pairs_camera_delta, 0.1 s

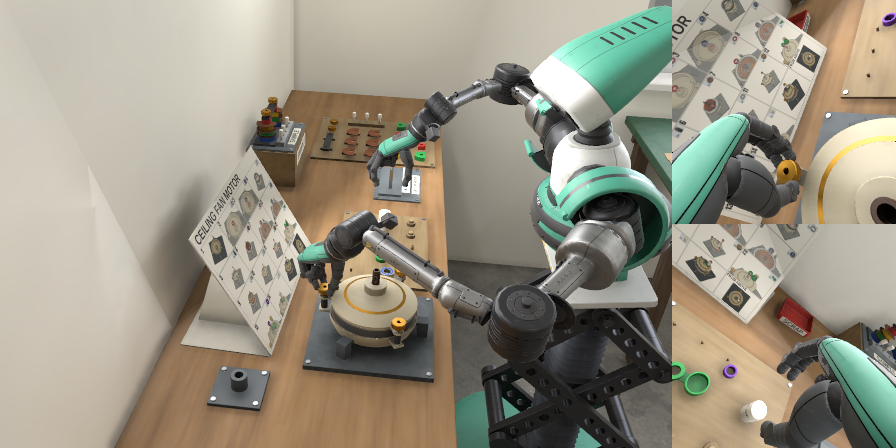R 138 -109 1677, -3 86 51, -100 -7 6, 56, tips 15 11 124, 24 82 125, 7 82 126, -10 40 66, -21 39 60. L -22 129 1372, -3 86 51, 62 42 -66, 19, tips 14 -30 124, 24 -63 125, 6 -64 125, -10 -40 60, -21 -40 54. Base. Camera 926, 3 -85 -52

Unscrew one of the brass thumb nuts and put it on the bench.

R: position x=+0 y=+0 z=+0 grip=+1 thumb thumb_x=+0 thumb_y=+0 thumb_z=+0 index index_x=+0 index_y=+0 index_z=+0 ring ring_x=+0 ring_y=+0 ring_z=-1 little little_x=+0 little_y=+0 little_z=+0 | L: position x=+1 y=-2 z=+2 rotation rx=+1.2 ry=-21.9 rz=-13.0 grip=-15 thumb thumb_x=+4 thumb_y=-17 thumb_z=-6 index index_x=-2 index_y=+9 index_z=-3 middle middle_x=+0 middle_y=+10 middle_z=-4 ring ring_x=+0 ring_y=-1 ring_z=-3 little little_x=+0 little_y=-1 little_z=-2 | base forward=+0 left=+0 turn_left=+0.0
